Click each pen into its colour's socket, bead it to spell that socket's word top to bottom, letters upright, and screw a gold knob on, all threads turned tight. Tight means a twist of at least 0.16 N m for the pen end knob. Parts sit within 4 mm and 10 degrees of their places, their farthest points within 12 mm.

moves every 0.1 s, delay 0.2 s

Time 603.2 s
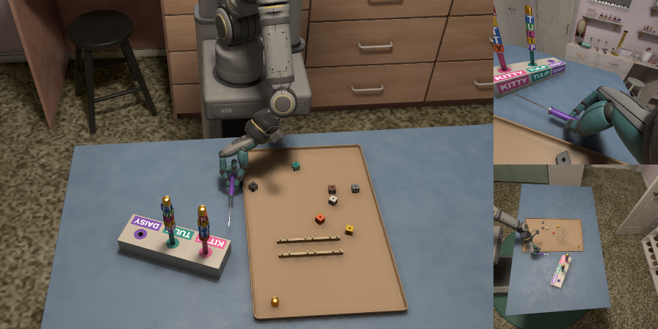C546 R490740474497585448400500507000t513531605i513549605m505538553e508642546

R486517511
R493512505
hold
hold
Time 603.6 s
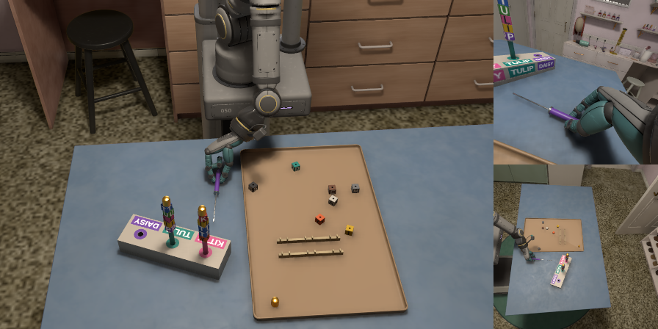C546 R482745480497586448400500507000t513531605i513549605m505538553e506641547

R499503500
hold
R499502499
hold
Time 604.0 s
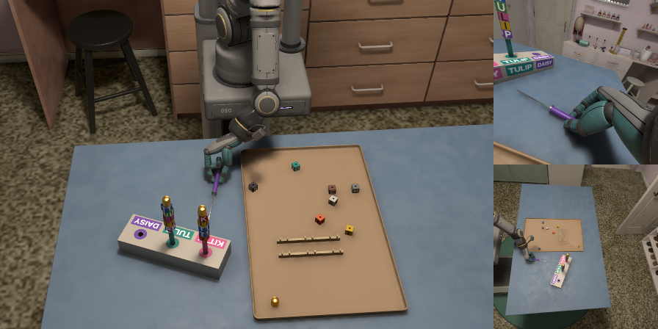C546 R482745481496586448400500507000t514531605i513548605m505538553e506642546

hold
hold
R499502500
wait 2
Rt499513495
Ri502488496
Rt499506498i501494498
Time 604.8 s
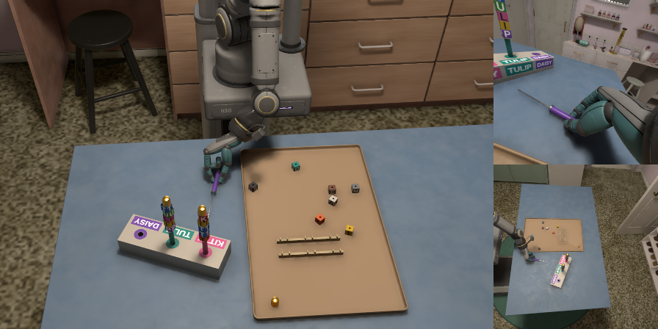C546 R482745481496586448400500507000t514531605i513548605m505538553e506641546

Rt501500500i500500499
Rt501499500i500501500
R500502499t500498500i500501500
Rt500497500i500502500
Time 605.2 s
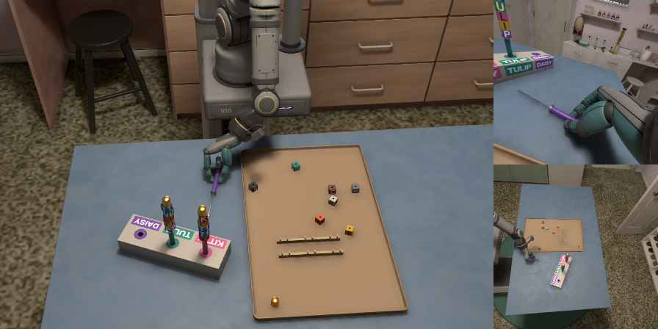C546 R482745481496586449400500507002t514530605i513550605m505538553e506641546

Rt500497500i500503500
Rt499493500i499507500m500500503
Rt498492500i499508500m500499505
Ri499507500m500497505
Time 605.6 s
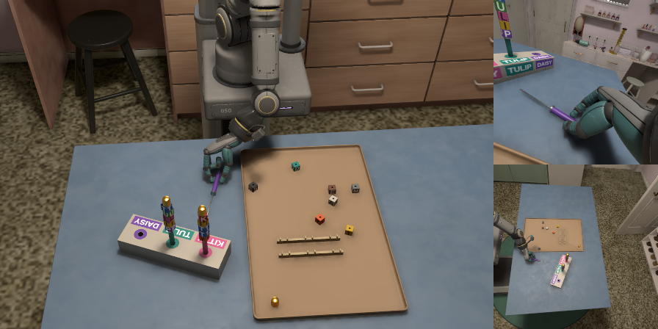C546 R482745481496586449400500507006t514527605i513552605m505538553e506642546

Rt498495499m500499505
Rm500501503
Rt499503500i501500500m500501504
Rt500509499i501495499m500500501
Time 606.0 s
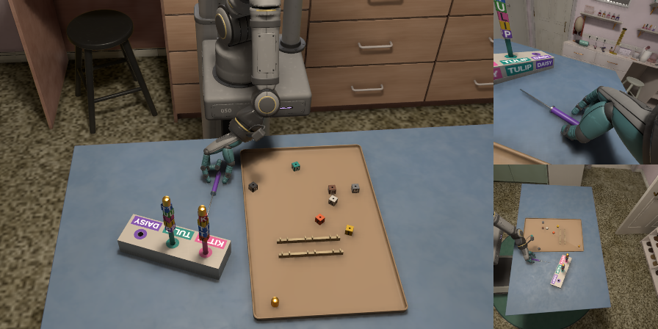C546 R482745481496586448400500507015t513520604i512559605m505536559e506642546

Rm500500498
Rt500507499i500494499m500500497
Rt500505499i500496499m500500497
Rt500504499i500495499m500500497
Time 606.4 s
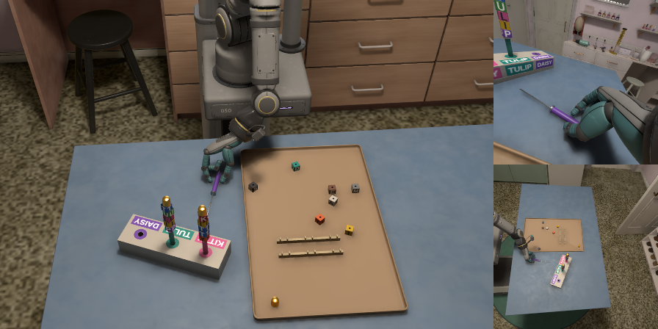C546 R482745481496586449400500507006t513527603i513555604m506537560e506642546

Rt499494501i499503501m500500502
Ri499504502m500501503
Rt500493502
Rt500495501m500500502
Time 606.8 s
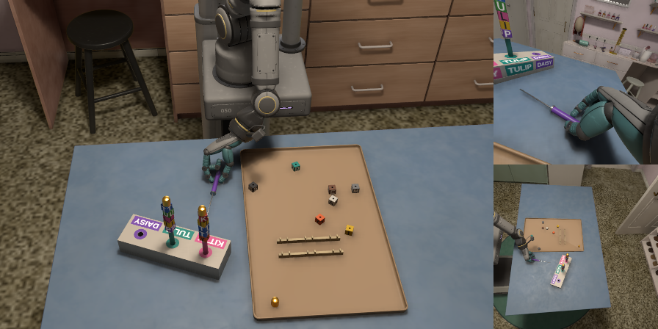C546 R482745481496586449400500507005t513528603i513553604m506536559e506642546

Rt500496501i500501500m500499502
R499497499501500500500i500502500m500500501
R499489497503501500500m500500501
R498482494507501500500i500501500
R497479491513502499500t500501500i500499500
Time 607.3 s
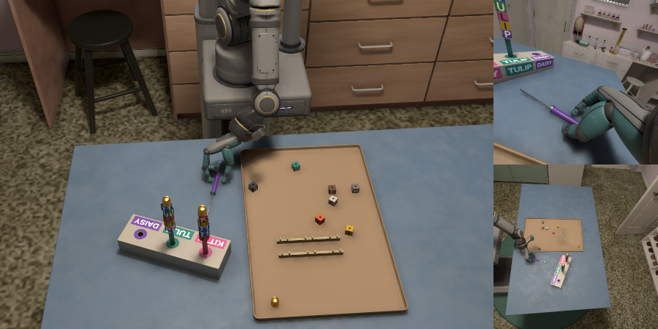C546 R482745481496586449400500507012t513522605i513556605m506537562e506641546

R497480489518503498500i500499500
R497483487521503497500
R498485486523503497500
R498487486523503497500
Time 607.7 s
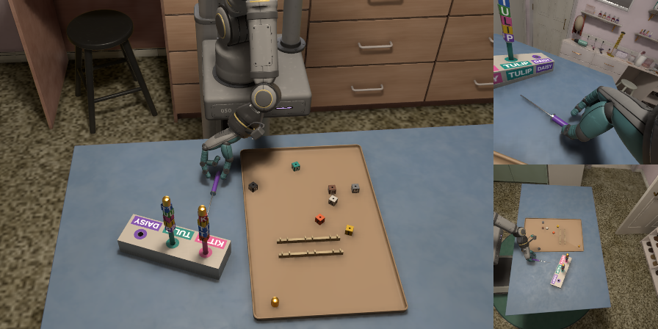C546 R481739479496591458400499509012t513522605i513556605m506537562e503640549

R498490487523503497500
R498493488521503496500
R498501490518502497500
R498509493513501497500
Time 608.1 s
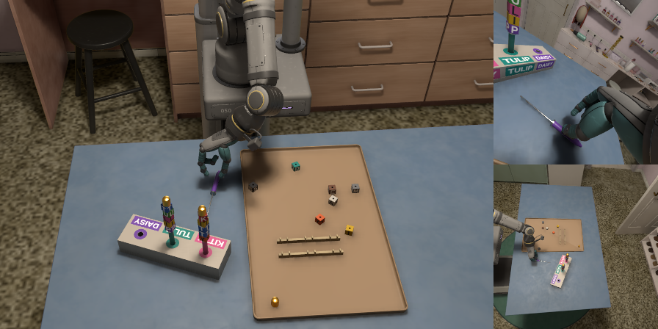C546 R481734475497598482401499513012t513522605i513556605m506537562e502642544

R498512496508501499500
R499509498
hold
hold
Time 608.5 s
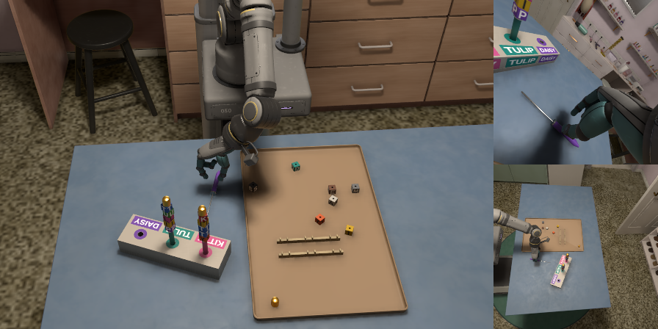C546 R481736473500600499401500515012t513522605i513556605m506537562e502646537

hold
R500508499
R500514499500499500500
R500520499
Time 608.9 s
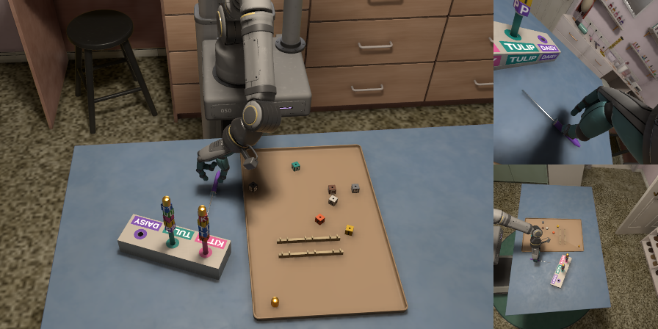C546 R481736473500600500401500515012t513522605i513556605m506537562e502647536

R500523499
R500522500
R500520500
R500513500
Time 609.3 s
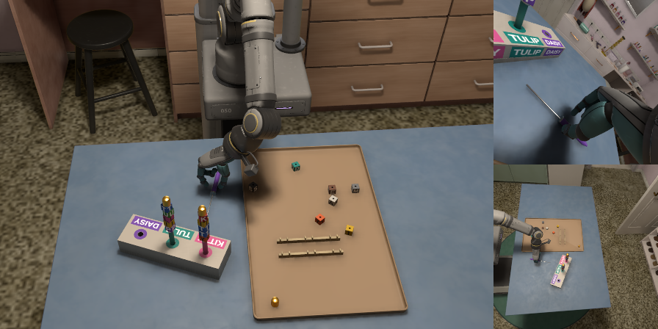C546 R481742473500600500401500514012t513522605i513556605m506537562e502648534

R500508500
hold
hold
Rt500503500i500497500
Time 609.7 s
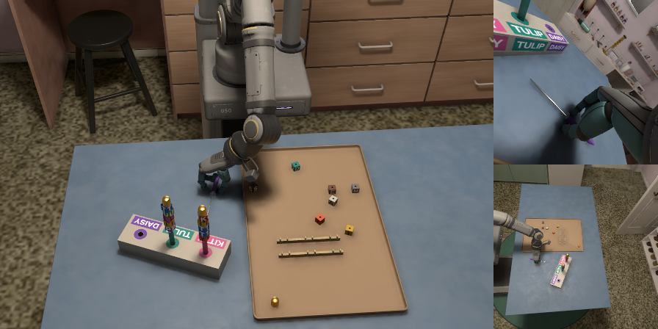C546 R481745473500600500401500514011t513523605i513556605m506537562e503650532

Rt500505500i500495500
Rt500506500i500494500
Rt500507500i501494500
R498504500501500500500t500507499i501494500
Rt500508499i501494500
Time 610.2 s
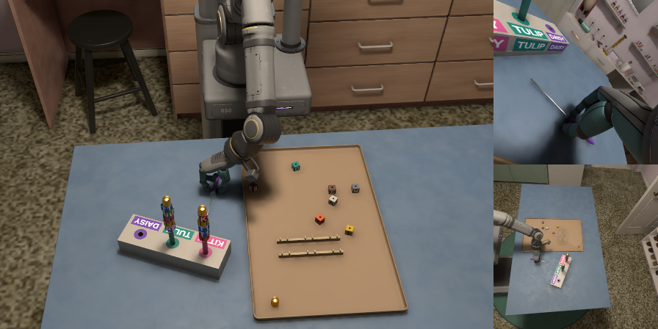C546 R481745473500600499401500514006t513525605i513550606m506537562e503650532

Rt500509499i501494500
Rt500505499i500497499
Rt501509497i501493497m500500499
Rt501514495i502488495m500500497
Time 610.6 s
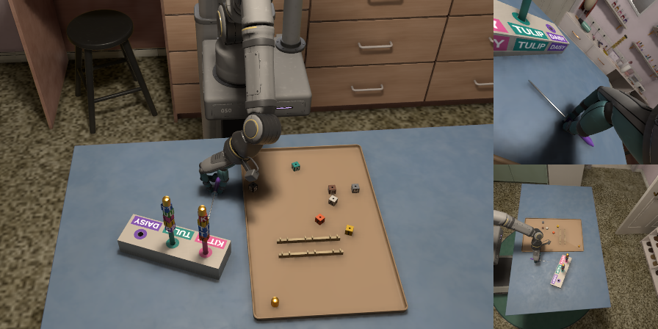C546 R481745473500600500401500514002t513527606i514547606m506537562e503650532

Rt501516495i502488495
Rm500500497
Ri502488495m500500497
hold
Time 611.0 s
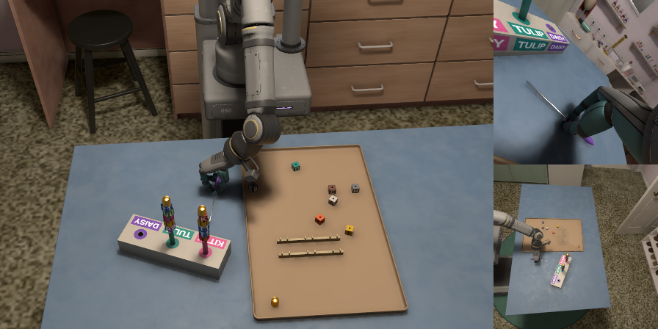C546 R481745473500600500401500514001t512527605i514545605m506537559e503650532

R499502500t502516495m500500497
R498494501498500500500
R498483500496499500500
R496469498490498500500m500500498
R493462495486498500500
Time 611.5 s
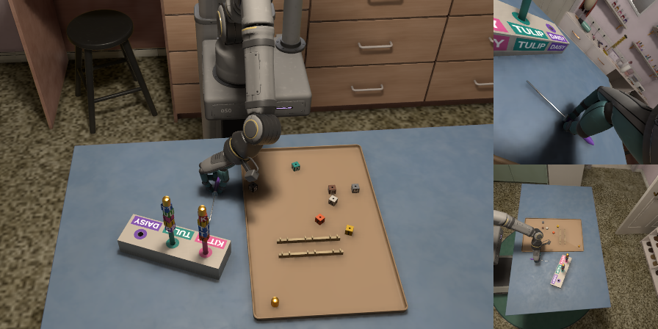C546 R481745473500600500401500514001t513528605i514545605m506537556e503650533

R488465491481497500500
R483473487478496500500m500501498
R479481483476496500500
R477485481475496500500
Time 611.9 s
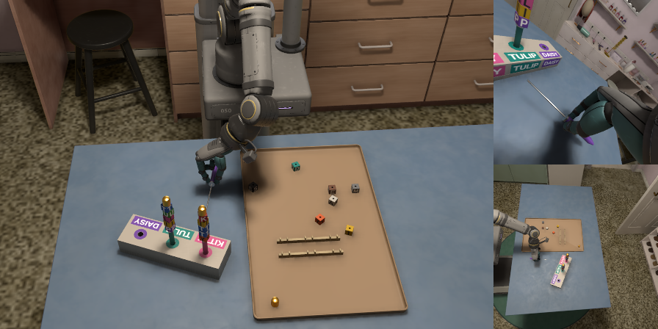C546 R479734471501599487401502512001t512528605i514546605m506537554e501644541

R477487480474495499500
R477488480474495499500
R477489481474495499500
R477489480474495499500
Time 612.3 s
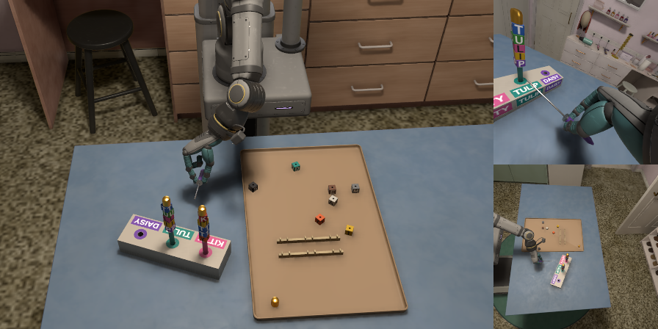C546 R473728465502592461400505506001t512528605i514546605m506538552e499640547

R477490480474495499500
R477490480474495499500
R477491481474495499500
R477492480474495499500
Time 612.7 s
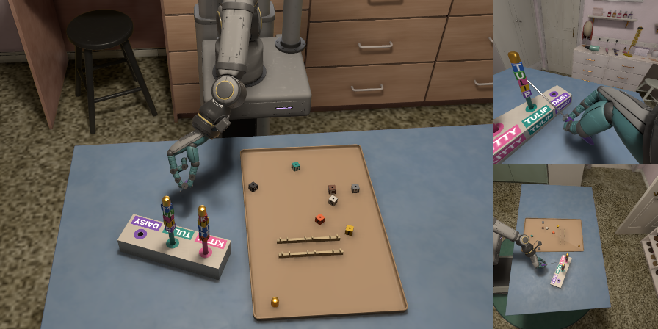C546 R465723457506577436400507499001t512528605i514546605m506538552e498639549

R477492480474495499500
R478491479474495499500
R478491478473495499500
R478490477473494499500
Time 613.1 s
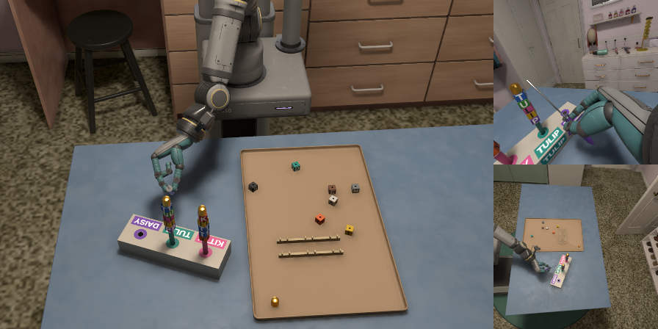C546 R458719450509557418400506493001t512528605i514546605m506538552e496640546

R478491477473494499500
R479492478473494498500e483520474
R479498479474495498500
R481507481476495499500
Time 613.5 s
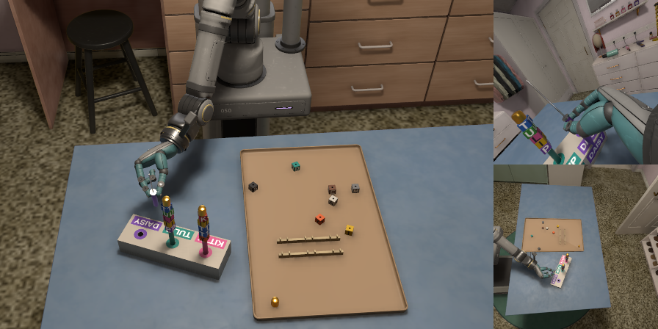C546 R451715443514531406401504486001t512528605i514546605m506538552e490645539

R486518486482496499500
R491524492488498500500
R496521497494499500500
hold
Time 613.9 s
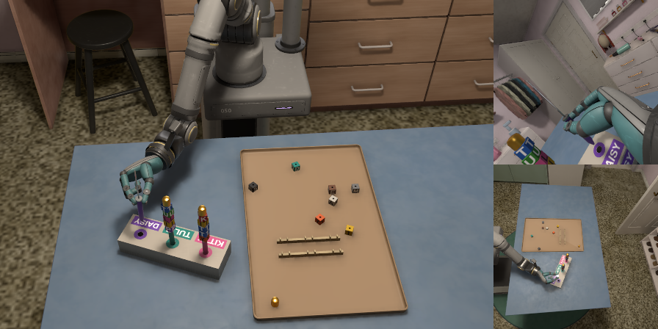C546 R445715436520506402402501480001t512528605i514546605m506538552e484654528

hold
hold
hold
R498503499501500498500
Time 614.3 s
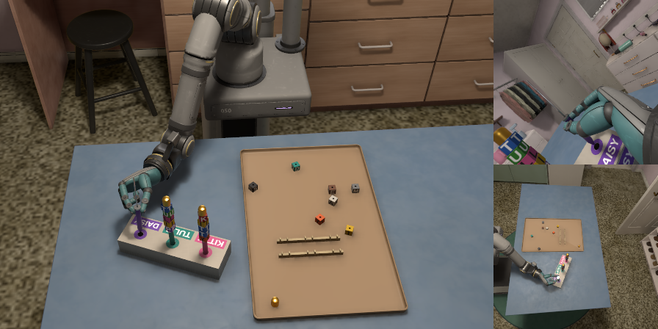C546 R444720436521500402402500479001t512528605i514546605m506538552e483659524

R497505498502500496500
R496509497502500496500
R497513498502500497500
R498516499501500498500
R499518499
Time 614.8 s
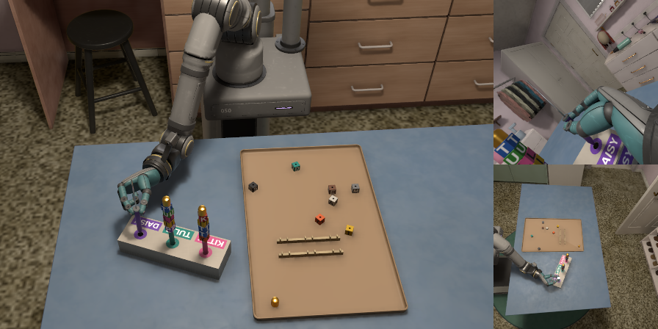C546 R444720435521501402402503479001t512528605i514546605m506538552e482659524

R500518499
R500518500
R500513500
R500508500
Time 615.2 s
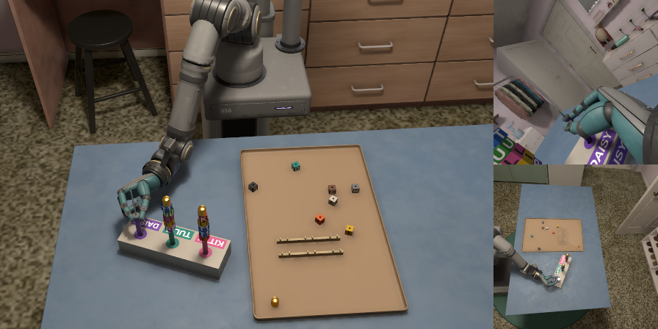C546 R443725435521502402402505479001t512528605i514546605m506538552e481662522

hold
hold
hold
hold
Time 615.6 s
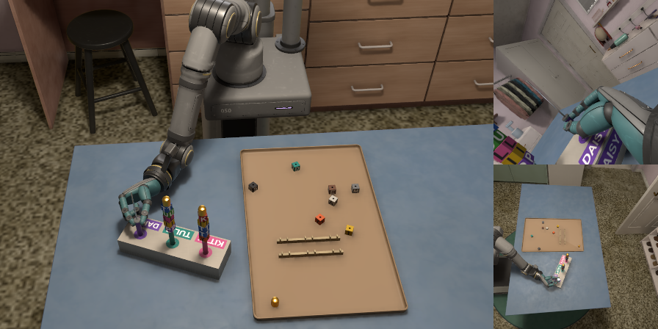C546 R443728435521502402402505479001t512528605i514546605m506538552e481664521

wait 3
Rt501508498i501494498
Rt501500500i500499500
Rt500499500i500501500
Rt500498500i500501500
Rt500498500i500502500
Rt500498500i500503500
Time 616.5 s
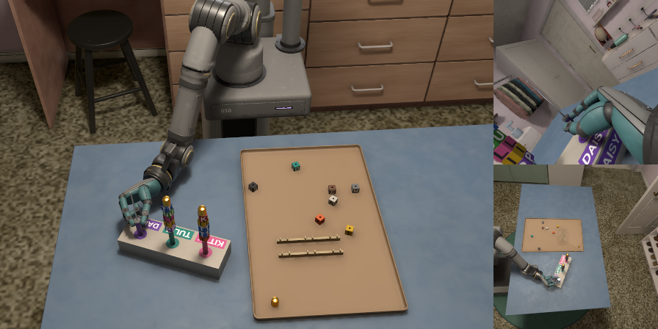C546 R443728435521502402402505479004t513526605i513547606m506538552e481664521

Rt500494499i499509499m500499504
Rt500491499i499513499
R500502499t500493500i499511500m500499506
hold
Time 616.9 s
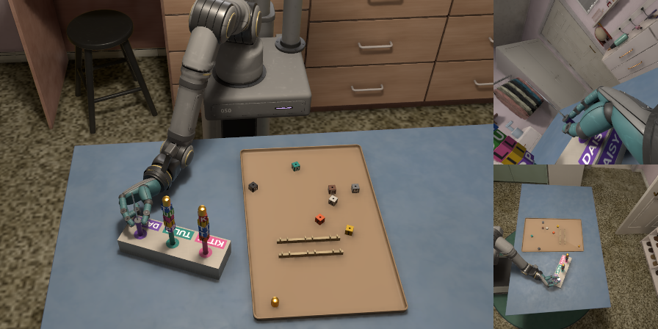C546 R443728435521502402402505479008t512523605i513551605m506538553e481664521

Rt500499500m499500505
hold
R500501500m500500503
hold
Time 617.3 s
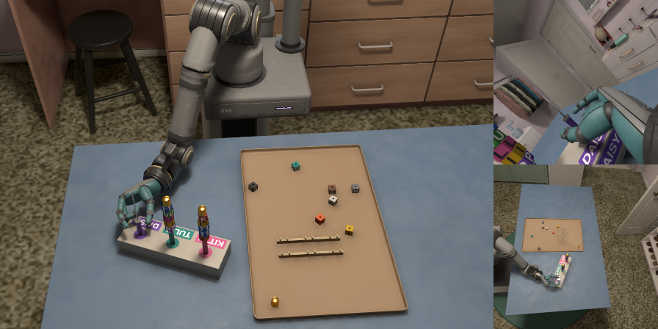C546 R443729435521502402402505479020t512517605i512562605m506536560e481665521

Rm500500501
hold
R499499505501499500500
R497496513502498501500
R495492518505496504500
R494491517508493507500
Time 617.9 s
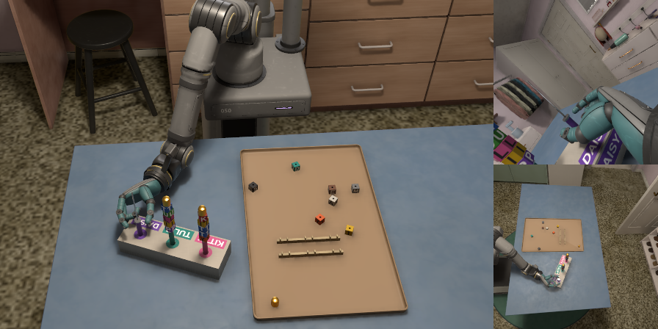C546 R443728435521502402402505479020t512517605i512562605m505536562e481664521

R494491511512490510500
R495493505515488512500
R495494501516486513500
R496495498517486514500
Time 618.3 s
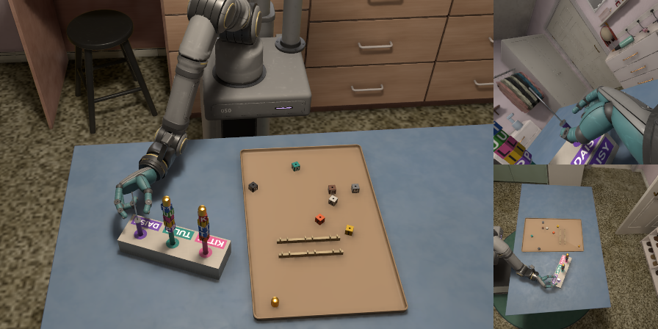C546 R442726440527510404404501473020t512517605i512562605m505536562e480659525

R496495497517485514500
R496496496517485514500
R496495496517485514500
R496495496517485514500
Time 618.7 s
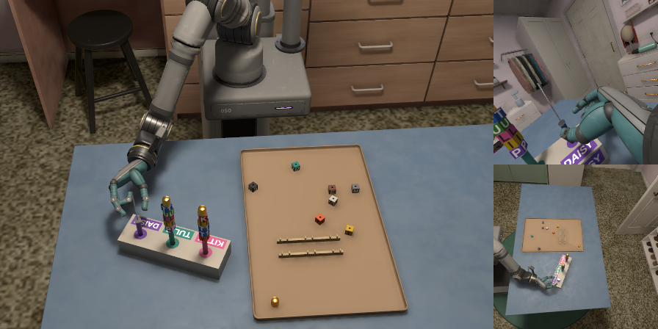C546 R441724440538531413409493458020t512517605i512562605m505536562e479655529

R497495496517486515500
R497496496517486515500
R497496496517486515500
R497495496517485514500e501497503
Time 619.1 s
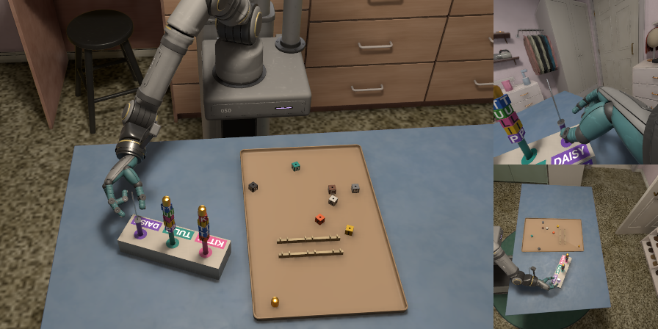C546 R440723439545555430421488440020t512517605i512562605m505536562e478652532

R498496496517485514500
R498496496517485514500
R498497496517486515500
R498497496517486515500
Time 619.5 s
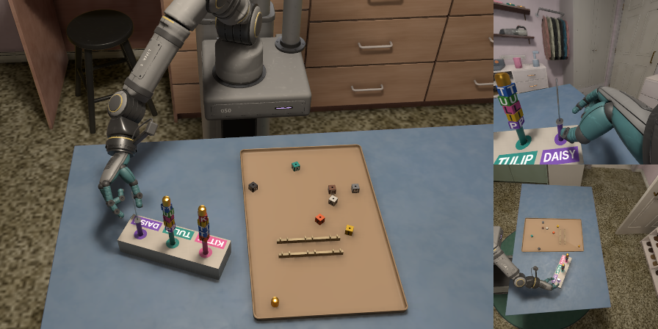C546 R440722438545573448433489426020t512517605i512562605m505536562e478652532

R499497495517486514500
R498497496517486513500
R499498496515488512500
R499499497512490510500
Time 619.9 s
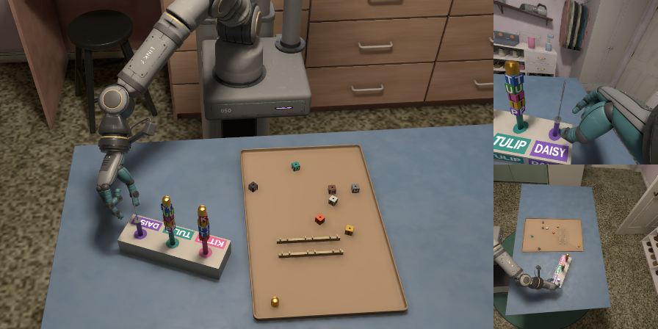C546 R439721438539586467445493417020t512517605i512562605m505536562e480654530

R500499498508494507500
R500500499
R500501500502498502500
hold
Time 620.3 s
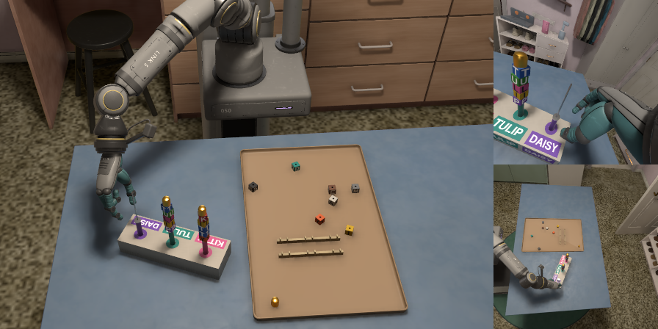C546 R439720437532593484456499410020t512517605i512562605m505536562e481657526

hold
hold
hold
Rt500497501i501504501m500500504
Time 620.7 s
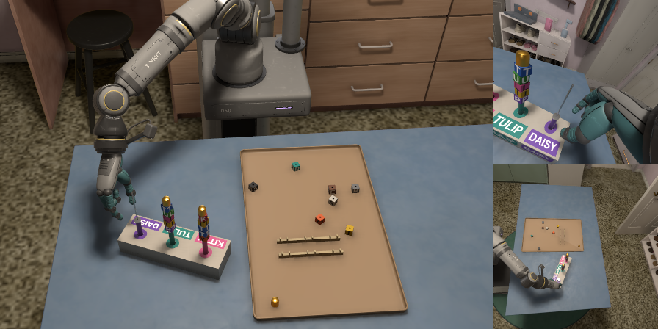C546 R439720437531594486458500409020t512517605i512562605m505536562e482657526

Rt500489501i501513501m499502517
Rt500480500i503520500m498519535
Rt501477498i505520498m499546537
Rt501483497i504514497m500546523
Ri504507499m502535507
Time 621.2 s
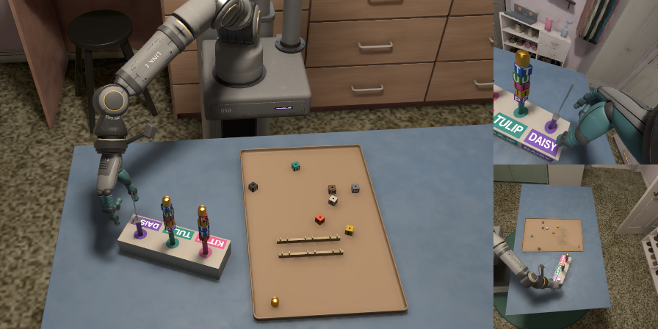C546 R439720437531594486458500409057t512499605i516582606m504554599e482657526

Rt500496499i503503499
Ri502501500
hold
hold
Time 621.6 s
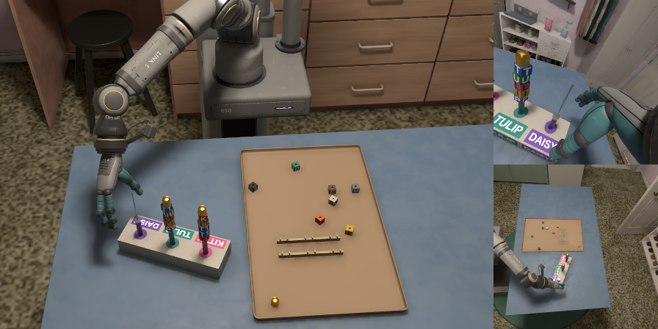C546 R439720437531594486458500409081t513489603i520589604m505588606e482657526

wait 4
R500501500t500503501i500494501m500498500
R502501499t500505501i500492501m500496499
R504501498t500504501
R506501497t500505501i500495500m500495500
R507501497t500506500i500495500m500494500
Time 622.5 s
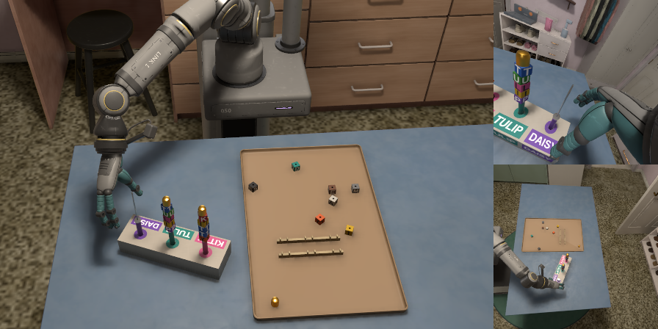C546 R439720437531594486458500409079t513493604i520582605m505586605e482657526

R507501497i500495500m500494500
R507501497t500504500i500495500m500495500
R507501497t500504500i500495500m500495500
R507501497t500505500i500495500m500495500
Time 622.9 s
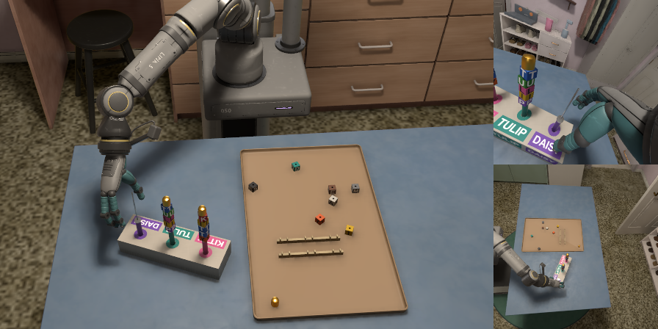C546 R441720436531594486458500409066t513499605i520576605m505580605e483657526

R507501497i500495500m500495500
R507501497t500504500i500495500m500495500
R505501498t500505500i500495500m500495500
Ri500495500m500495500
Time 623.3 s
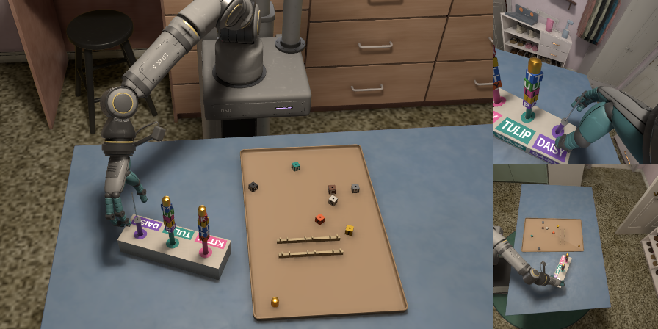C546 R443720435531594486458500409055t513504605i520570605m505574605e484657526

R501501500t500504500i500495500m500495500
Rt500504500i500495500m500495500
Rt500505500i500495500m500495500
Rt500505500i500495500m500495500
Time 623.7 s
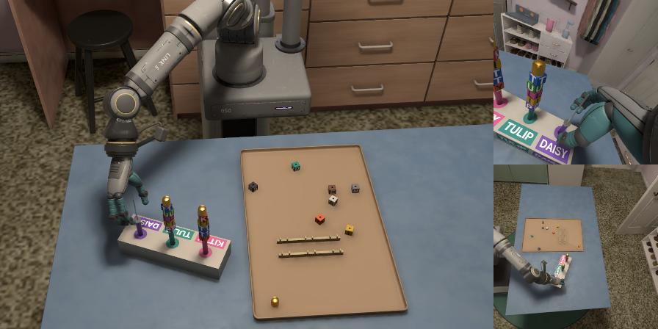C546 R444720435531594486458500409044t513509605i520564605m505567605e485657526

Rt500504500i500495500m500495500
Rt500504500i500495500m500495500
Rt500505500i500495500m500495500
Rt500505500i500495500m500495500
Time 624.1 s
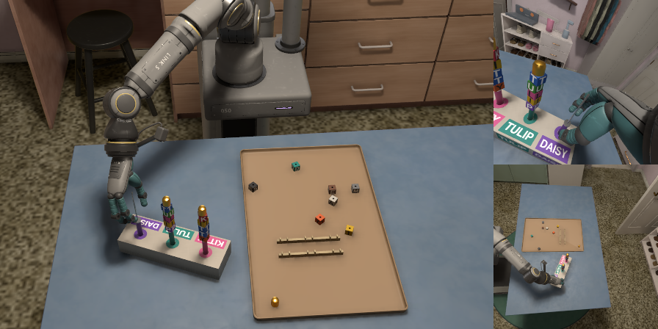C546 R444720435531594486458500409033t513514605i520558605m505561605e485657526

Rt500505500i500495500m500495500
Rt500505500i500495500m500495500
Rt500505500i500495500m500495500
Rt500505500m500495500
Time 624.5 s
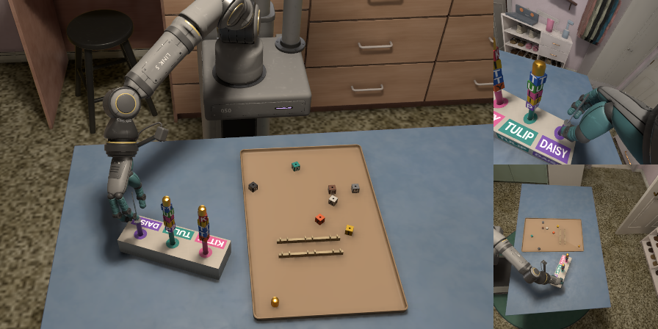C546 R444720435531594486458500409021t513520605i520551605m505555605e485657526

Rt500505500m500495500
Rt500505500m500496500
Rt500506500
Rt500504500m501500500
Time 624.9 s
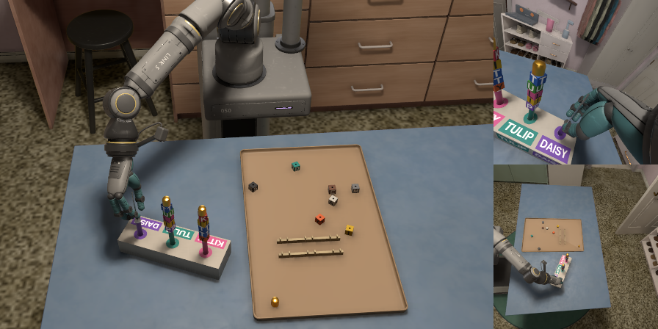C546 R444720435531594486458500409010t513525605i520547605m505549605e485657526

Rt500505498i500498499m500498499
Rt499502500i501500500m500499500
R500504500i500501500
R500508500i500501500m500501500
R500512500
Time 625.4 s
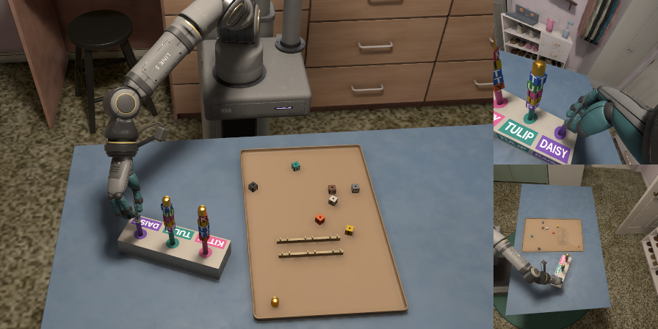C546 R444720435531594486458500409002t513532604i520546605m505547605e485657526

R499514500
R499514500
R499513501m500500501
R500515500
